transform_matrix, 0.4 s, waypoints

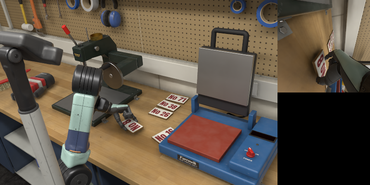R 373 -246 924, -48 -47 -74, 70 -72 0, 45, tips 15 8 125, 15 90 126, 6 45 63, -10 42 56, -22 42 51. Camera -833 -266 1764, 88 -3 -48, -10 -99 -11
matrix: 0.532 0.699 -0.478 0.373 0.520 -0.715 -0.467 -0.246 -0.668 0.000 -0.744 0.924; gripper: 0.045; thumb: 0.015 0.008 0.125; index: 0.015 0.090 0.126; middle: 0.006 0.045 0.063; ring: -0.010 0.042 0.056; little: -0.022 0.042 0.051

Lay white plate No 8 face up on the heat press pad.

matrix: 0.510 0.729 -0.457 0.333 0.543 -0.685 -0.486 -0.305 -0.667 -0.001 -0.745 0.990; gripper: 0.029; thumb: 0.015 0.019 0.124; index: 0.016 0.079 0.126; ring: -0.010 0.043 0.056; little: -0.021 0.042 0.051
